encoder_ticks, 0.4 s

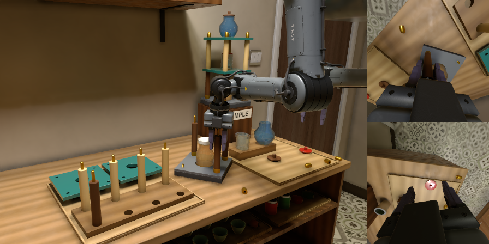R joints -21 -1 4 111 25 -91 42, 300 -300 943, 0 0 -100, -95 -31 0, 72. L joints -17 3 -13 108 70 -89 76, 289 255 933, 1 0 -100, 74 67 1, 32. Torso joints 663. Base. Camera -466 886 1292, 81 -52 -27, -54 -84 1
1813,2033,2094,3317,2338,1014,2527,72,1850,2083,1898,3273,2839,1039,2911,32,663,0,0,2048

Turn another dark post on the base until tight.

1813,2033,2094,3316,2338,1014,2527,72,1852,2086,1897,3271,2840,1034,3311,0,664,0,0,2048
